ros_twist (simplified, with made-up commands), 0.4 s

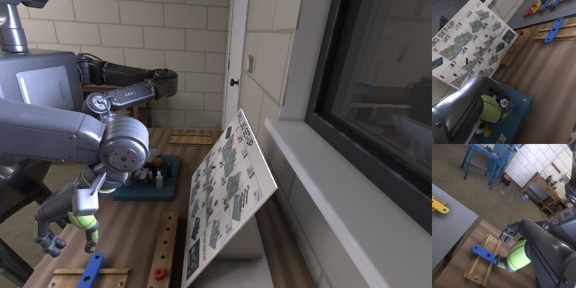R 440 -342 125, -1 0 -100, -97 -26 1, 37, tips 15 21 125, 24 73 125, 7 73 125, -10 40 66, -21 39 59. L 349 -35 66, 2 -1 -100, -97 25 -2, 11, tips 15 -33 124, 24 -58 126, 7 -60 125, -11 -43 56, -22 -42 51. Base. Camera 730 -585 478, -17 89 -43, 98 21 6

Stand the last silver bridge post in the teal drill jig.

right_twist: {linear: {x: 0.000, y: 0.000, z: 0.000}, angular: {x: 0.00, y: 0.00, z: 0.00}}
right_gripper: {position: 0.037}
right_thumb: {thumb_x: 0.000, thumb_y: 0.000, thumb_z: 0.000}
right_index: {index_x: 0.000, index_y: 0.000, index_z: 0.000}
right_middle: {middle_x: 0.000, middle_y: 0.000, middle_z: 0.000}
right_ring: {ring_x: 0.000, ring_y: 0.000, ring_z: 0.000}
right_little: {little_x: 0.000, little_y: 0.000, little_z: 0.000}
left_twist: {linear: {x: 0.001, y: 0.000, z: -0.021}, angular: {x: 0.00, y: 0.00, z: 0.00}}
left_gripper: {position: 0.000}
left_thumb: {thumb_x: 0.000, thumb_y: 0.000, thumb_z: 0.000}
left_index: {index_x: 0.000, index_y: 0.000, index_z: 0.000}
left_middle: {middle_x: 0.000, middle_y: 0.000, middle_z: 0.000}
left_ring: {ring_x: 0.000, ring_y: 0.000, ring_z: 0.000}
left_little: {little_x: 0.000, little_y: 0.000, little_z: 0.000}
cmd_vel: {linear: {x: 0.000, y: 0.000}, angular: {z: 0.000}}
